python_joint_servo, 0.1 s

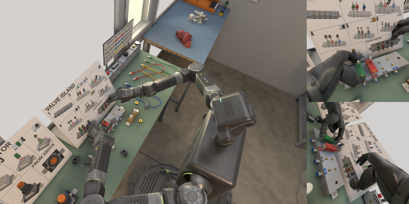R joints 69 55 -85 109 20 -29 41, 557 -158 107, 51 6 -86, 62 66 42, 65, tips 15 7 124, 23 87 126, 6 87 126, -10 40 66, -21 39 59. L joints 78 35 -96 98 42 -42 93, 537 26 57, -2 -48 -87, -100 0 2, 47, tips 15 -16 125, 23 -78 125, 6 -78 125, -10 -43 56, -22 -41 51. Torso joints 289. Base. Camera 195 440 1065, 14 -59 -79, -88 -44 17
right.servo_j([1.204, 0.963, -1.482, 1.899, 0.349, -0.501, 0.714])
right.gripper.move(0.065)
right.move_thumb(0.015, 0.007, 0.124)
right.move_index(0.023, 0.087, 0.126)
right.move_middle(0.006, 0.087, 0.126)
right.move_ring(-0.010, 0.040, 0.066)
right.move_little(-0.021, 0.039, 0.059)
left.servo_j([1.354, 0.606, -1.678, 1.704, 0.731, -0.736, 1.630])
left.gripper.move(0.047)
left.move_thumb(0.015, -0.016, 0.125)
left.move_index(0.023, -0.078, 0.125)
left.move_middle(0.006, -0.078, 0.125)
left.move_ring(-0.010, -0.043, 0.056)
left.move_little(-0.022, -0.041, 0.051)
torso.move(0.289)
base.move(0.000, 0.000, 0.000)

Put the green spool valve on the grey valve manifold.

right.move_thumb(0.015, 0.006, 0.125)
right.move_index(0.023, 0.088, 0.126)
right.move_ring(-0.010, 0.040, 0.065)
left.servo_j([1.351, 0.604, -1.678, 1.701, 0.730, -0.734, 1.629])
left.gripper.move(0.033)
left.move_thumb(0.021, -0.068, 0.102)
left.move_index(0.021, -0.050, 0.117)
left.move_middle(0.005, -0.051, 0.115)
left.move_little(-0.021, -0.041, 0.051)
